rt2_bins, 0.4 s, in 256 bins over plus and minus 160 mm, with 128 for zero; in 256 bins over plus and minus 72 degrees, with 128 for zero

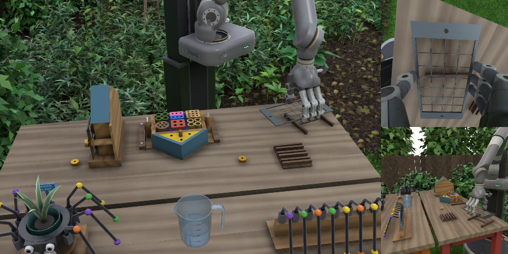R 490 46 68, 2 0 -100, 94 -34 2, 118, tips 0 -73 176, 30 68 178, 0 68 178, -30 69 178. Base. Camera 1219 -1091 863, -64 53 -56, 65 76 -4

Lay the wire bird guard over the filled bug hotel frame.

0 89 66 147 128 128 122 81 128 128 128 128 128 128 128 128 128 128 128 128 128 128 128
